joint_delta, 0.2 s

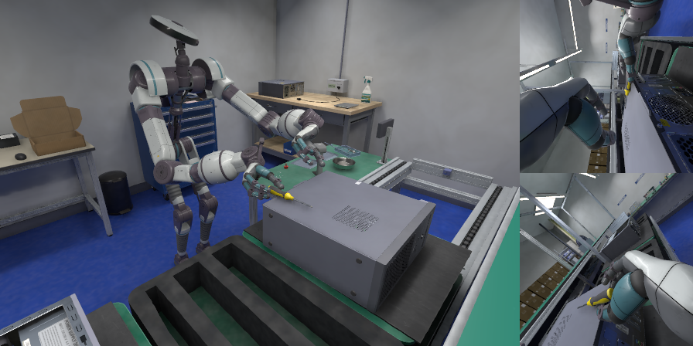R joints 56 10 -28 84 131 71 -31, 953 -216 1037, 99 -2 -17, -2 -100 0, 47, tips 21 24 153, 34 92 154, 9 92 154. L joints 79 13 -37 64 -96 40 81, 1013 -58 1109, 83 -30 -48, 15 93 -32, 24, tips 21 -27 153, 22 -89 155, 9 -54 93. Torso joints 495. Base. Camera 1547 -870 1496, -64 64 -41, 71 71 -1

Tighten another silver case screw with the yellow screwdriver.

R504498500491499496502500t500501500i500500500m500499500 L500500500500500500500499t500500500i500500500m500500500 B500500500
